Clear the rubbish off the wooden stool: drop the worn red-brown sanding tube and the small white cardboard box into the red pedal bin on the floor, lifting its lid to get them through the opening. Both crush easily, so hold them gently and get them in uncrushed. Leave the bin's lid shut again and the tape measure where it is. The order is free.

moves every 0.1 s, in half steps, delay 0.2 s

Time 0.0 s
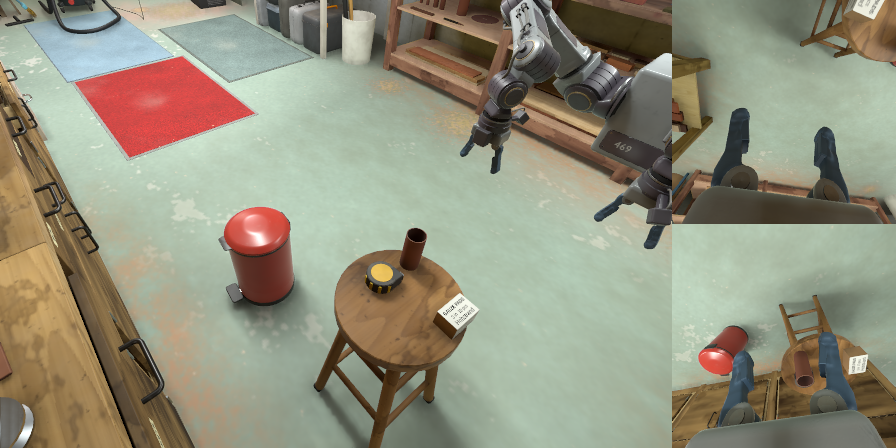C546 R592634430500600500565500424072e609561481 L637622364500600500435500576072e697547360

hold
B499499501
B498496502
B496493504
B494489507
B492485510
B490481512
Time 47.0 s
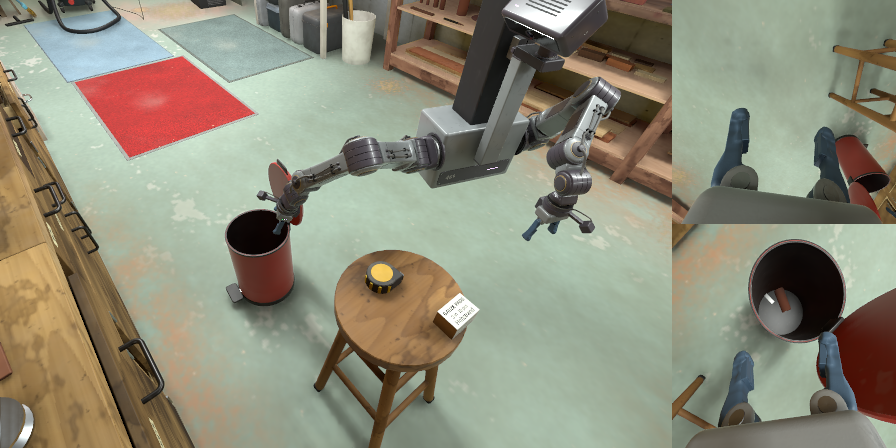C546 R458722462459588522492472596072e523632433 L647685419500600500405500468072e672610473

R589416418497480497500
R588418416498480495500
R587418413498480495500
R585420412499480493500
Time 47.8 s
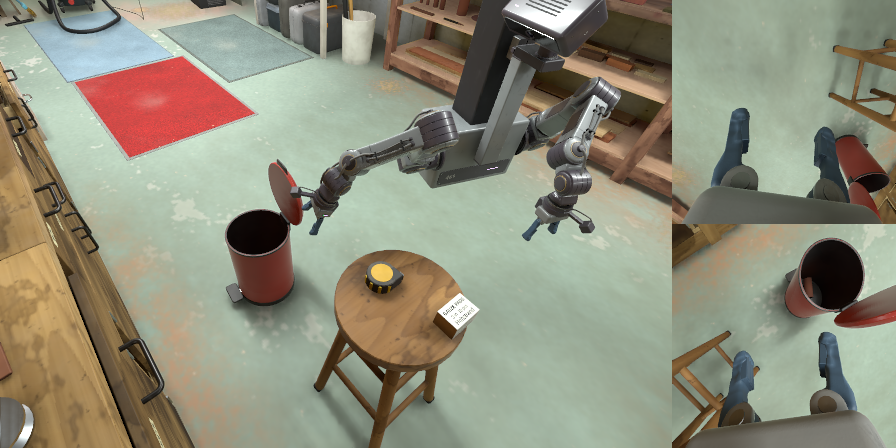C546 R486695437457590509470476592072e564613433 L647685419500600500405500468072e672610473

R589432403499484491500
R590436401500484489500
R592438400501486487500
R592442400501486487500
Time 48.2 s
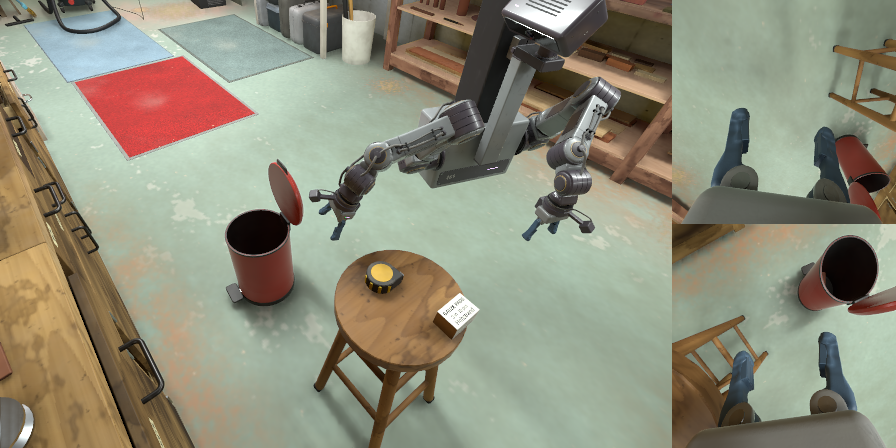C546 R502682419461592505460478589072e577611439 L647685419500600500405500468072e672610473

R595446399501488487500
R598454398502488486500
R599458399500488485500
R602464398499488482500
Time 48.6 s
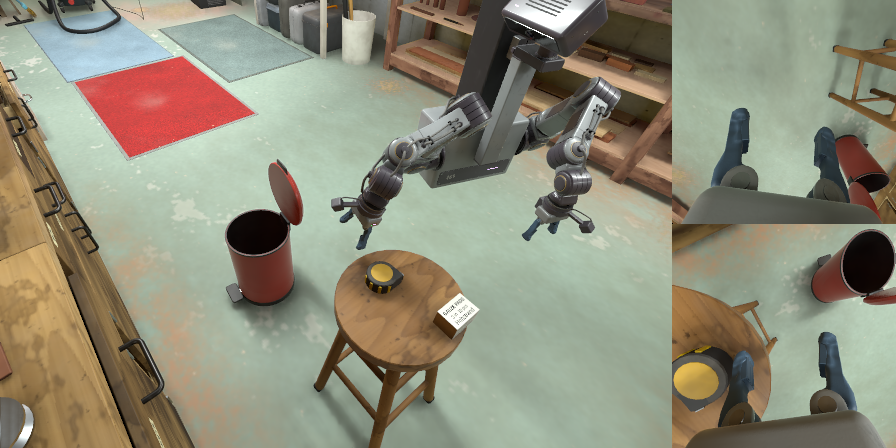C546 R517672403467594503452481586072e581609443 L647685419500600500405500468072e672610473

R604468398499490482500
R608478398499490482500
R609486401500490480500
R613496402499492478500
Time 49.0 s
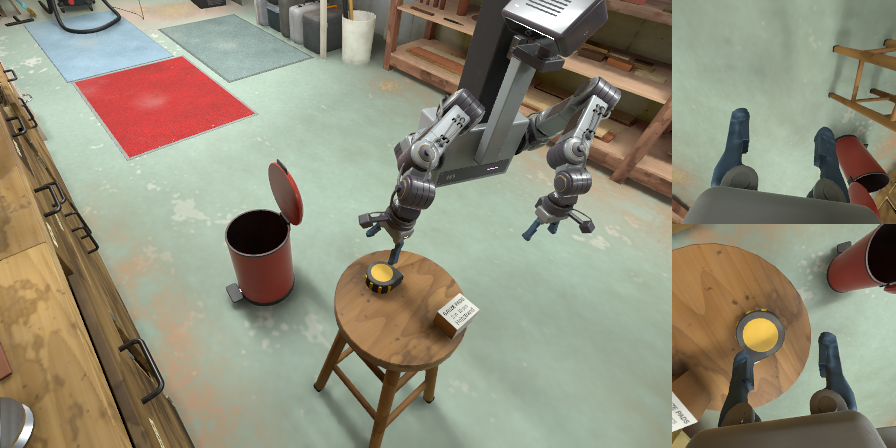C546 R532666388474596502446484583072e575607443 L647685419500600500405500468072e672610473

R614502405499494478500
R614512409497494477500
R614520416497494477500
R600524427499496478500
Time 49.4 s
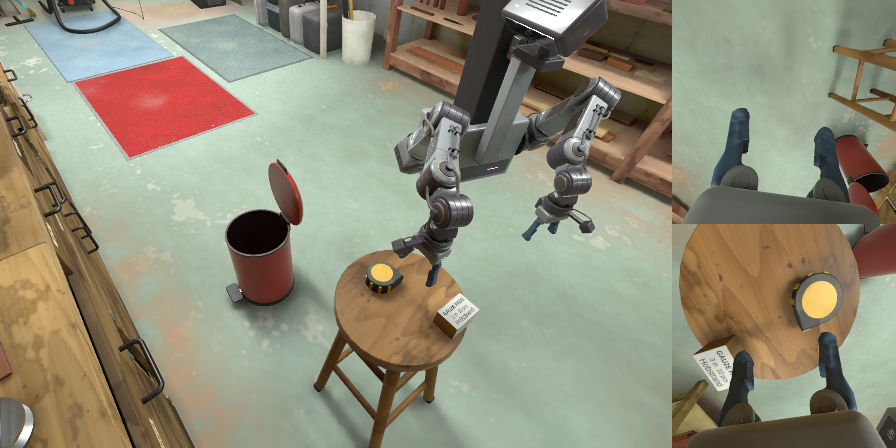C546 R552665369485599501440490579072e566612435 L647685419500600500405500468072e672610473

R581524441497498481500
R557518459497500486500
R535512474498500490500
R519506486
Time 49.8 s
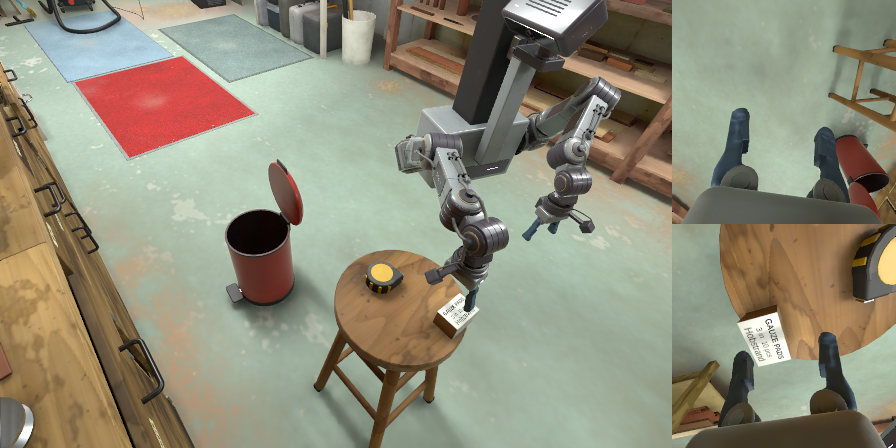C546 R570668357496600501437497578072e564624423 L647685419500600500405500468072e672610473

hold
hold
hold
hold
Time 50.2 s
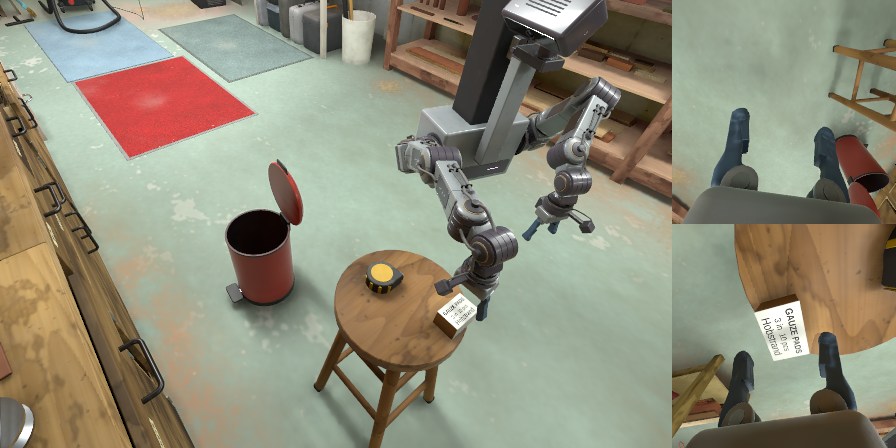C546 R574670354500600500437500578072e565629420 L647685419500600500405500468072e672610473

R500514500
R503528499
R503544499500502500500
R502550501
R502550501
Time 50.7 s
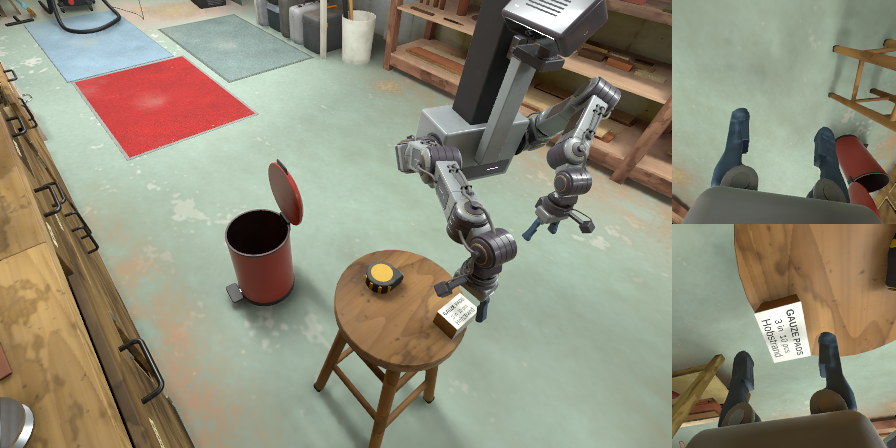C546 R574671354500600500437500578072e565629420 L647685419500600500405500468072e672610473

R500544500
R500534500
R500524500
R500514500
